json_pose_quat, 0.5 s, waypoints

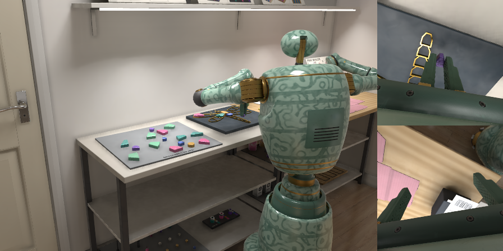R 399 -401 152, 0 0 -100, -87 49 0, 110. L 430 124 78, 0 1 -100, -47 88 1, 15. Base. Camera -1272 909 638, 91 -25 -32, -26 -97 0
{"right": {"position": [0.399, -0.401, 0.152], "rotation": [0.001, -0.505, 0.863, -0.001], "gripper": 0.110}, "left": {"position": [0.430, 0.124, 0.078], "rotation": [0.001, 0.242, -0.970, -0.003], "gripper": 0.015}, "base": [0.000, 0.000, 0.000]}

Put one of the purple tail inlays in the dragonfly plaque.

{"right": {"rotation": [0.002, -0.505, 0.863, 0.000]}, "left": {"position": [0.430, 0.090, 0.069], "rotation": [0.000, 0.199, -0.980, 0.002], "gripper": 0.012}}
